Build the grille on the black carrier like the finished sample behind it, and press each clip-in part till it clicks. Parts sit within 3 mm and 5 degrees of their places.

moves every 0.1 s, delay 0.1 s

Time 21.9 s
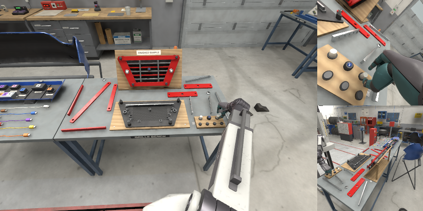C548 R607690403500600500495500600013t515525622i515570623m507536587r491531579l482532570e601636354 E497547

R499514500t500506500i500495500
R499511500500500499500t500506500i500495500
R499507500t500505499i501495499
Rt500505499i501495499
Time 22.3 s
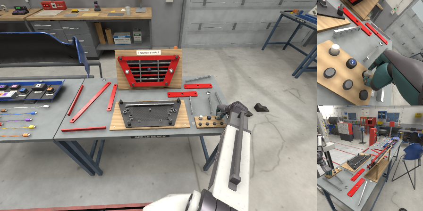C548 R606696403500600500495500600005t515530622i515565623m507536587r491531579l482532570e600641354 E497547

Rt500504500i500498500
Rt500501500i499504501
Rt500505498i500498500m500500498r500499497l501500499
Rt501506497i501495499m500498496r500499496l501499496
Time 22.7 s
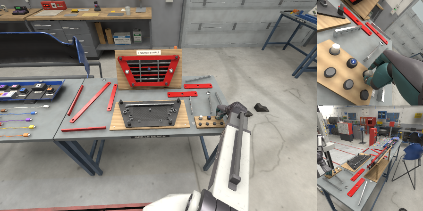C548 R606696403501600500495500600003t515533622i515565623m507536587r491531579l482532570e600641354 E497547

Rt500508498i501492499m500498496r500499496l502499496
Rt500506499i501494499m500498496r500499496l501499496
Rm500498496r500499496l501499496
Rt501507498i501493499m500499496r500499496l501499496
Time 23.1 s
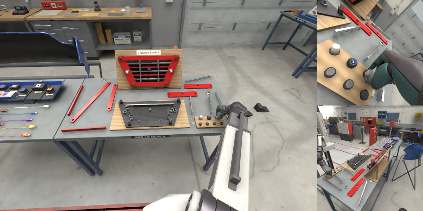C548 R606696403501600500495500600000t515535622i516564622m507534582r491530574l483531565e600641354 E497547

R500498501t501509497m500499496r500499496l501500496
R499486501t501510497i501493498m500499496r500499496
R493474502500499500500i501492498m500499496r500499496l500500498
R475474505501496500500m500499496r500499496l500500498
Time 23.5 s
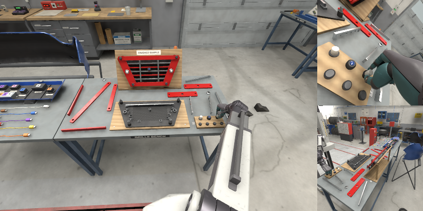C548 R606691403501600500495500600000t515536622i516564622m507532576r492529570l484531560e600639354 E497547

R457479509501494500500i501490498m500500497r500500496l500500498
R446488511501493500500t501511497i501489498m500500497r500500496
R441495512501492501500t502512496i502487497m500500497
R440498512501492501500t502513495i502486497r500500497l501500500
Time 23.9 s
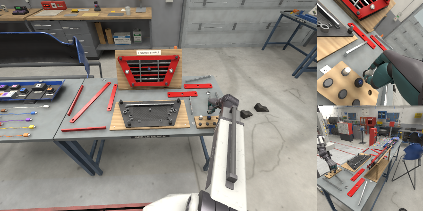C548 R587684407501600501485499599000t515536622i515564622m507532572r492528566l483531557e587632355 E497547

R441498512501492501500t502515494i502484496m500501498
R440499512501492501500i502485496
R441499512501492501500
R441498512501492501500
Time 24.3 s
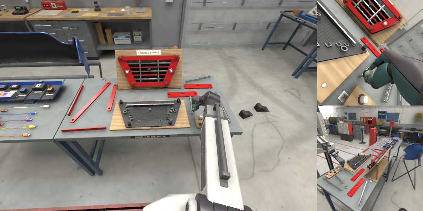C548 R560683411501600503474498596000t515536622i516563622m507533570r492528565l483531557e569631359 E497547

R443498512501492501500
R452500510501493501500
R460502508501495501500
R474509506501497501500
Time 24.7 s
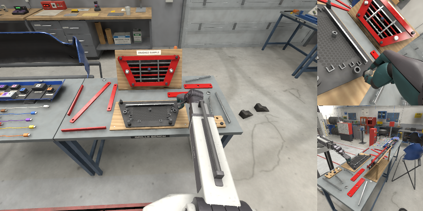C548 R537682416500600504463496593000t515536622i516563622m507533570r492528565l483531557e552631364 E497547

R488514503501498501500
R497510502
R500503501
hold
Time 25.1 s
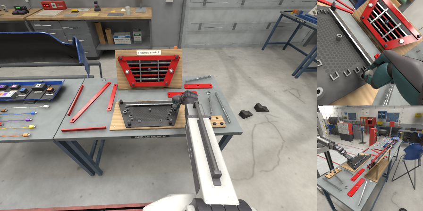C548 R532686417499600505461495592000t515536622i516563622m507533570r492528565l483531557e546634365 E497547

hold
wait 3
R500501500498500499500
R500502500497500499500
R501503501498500499500
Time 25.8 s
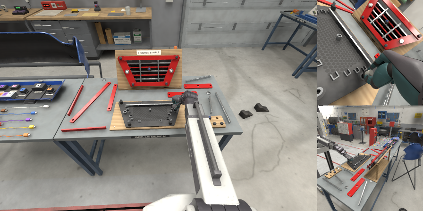C548 R532686417500600504461496592000t515536622i516563622m507533570r492528565l483531557e546634366 E497547

R501504501
R500504500
R500504500
hold
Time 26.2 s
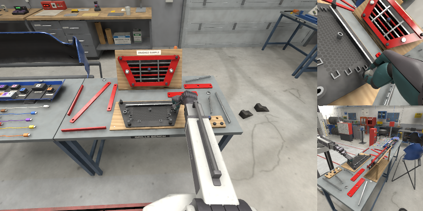C548 R532688416501600502461498592000t515536622i516563622m507533570r492528565l483531557e546635367 E497547

hold
hold
R501503501t504526487i505474491m500500502r500501499l500500502
R501506501t506538476i508460481
R500506501t507541473i510456477m500500501r500501498l500500501
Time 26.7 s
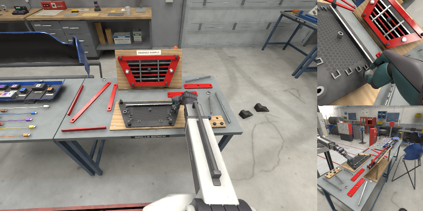C548 R532689416501600502461498592000t516536622i516563622m507533571r492528565l483531557e546636367 E497547

R500506501t507541473m500500499
R501507501i510456476
R501509501l501500500
R501512501t507539474m500500499
